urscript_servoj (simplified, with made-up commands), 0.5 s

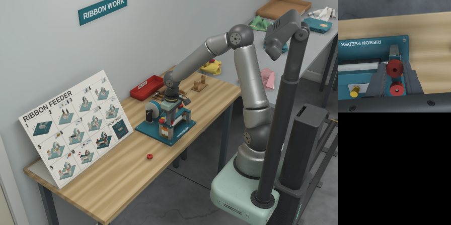R joints 34 25 38 119 -23 42 -164, 473 -22 124, 1 0 -100, -2 100 0, 25. Torso joints 558. Base. Camera -327 1136 1174, 47 -67 -58, -81 -58 1
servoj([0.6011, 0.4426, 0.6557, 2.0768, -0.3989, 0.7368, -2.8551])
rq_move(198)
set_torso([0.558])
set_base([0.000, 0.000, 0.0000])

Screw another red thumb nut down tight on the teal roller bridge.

servoj([0.6006, 0.4741, 0.6577, 2.0835, -0.4407, 0.7126, -2.8204])
rq_move(211)
set_base([0.000, 0.000, 0.0001])
